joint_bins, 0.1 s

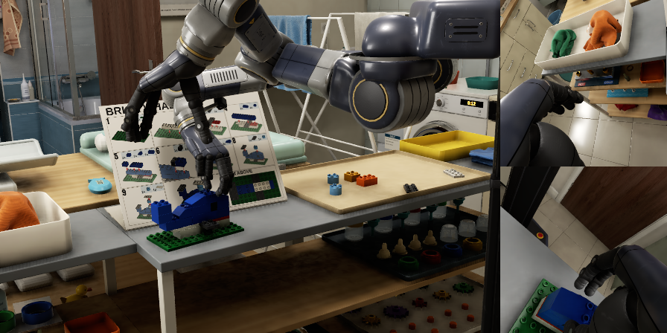R joints 2 89 -99 38 129 -100 -115, 506 -9 99, 0 0 -100, -88 47 0, 37, tips 15 20 124, 24 72 125, 6 72 125, -10 42 58, -22 41 53. L joints -24 102 59 115 -75 -112 -83, 401 334 292, 0 0 -100, -100 0 0, 96, tips 15 12 123, 21 -106 124, 4 -106 125, -13 -107 122, -28 -104 102. Torso joints 575. Base. Camera -101 1174 487, 39 -89 -25, -92 -40 -3

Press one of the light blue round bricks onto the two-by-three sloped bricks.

129 129 129 129 128 127 129 102 128 128 128 128 128 128 128 128 128 128 128 128 129 126 130 128 128 128 128 128 128 128 255 128 128 128 128 128 128 128 128 128 128 128 128 128 128 128 128 128 128 128
